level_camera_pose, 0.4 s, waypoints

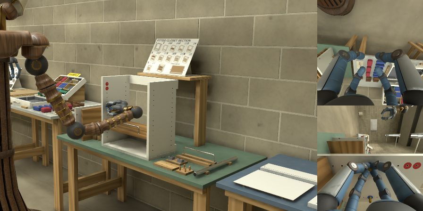R -340 438 2534, -73 0 69, 49 -71 52, 5, tips 0 -13 179, 13 0 178, 0 12 179, -12 0 179. L -1128 268 2810, 12 98 16, -98 14 -14, 50, tips 0 35 179, 35 0 179, 0 -35 179, -35 0 179. Base. Camera 726, 0 16 99, 100 -2 0
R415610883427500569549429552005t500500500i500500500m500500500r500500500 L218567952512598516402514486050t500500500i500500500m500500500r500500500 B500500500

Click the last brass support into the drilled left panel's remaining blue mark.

R413610885427500569549429551000t500520487i473499481m499472481r529500480 Lm500500499r501500500 B500500499
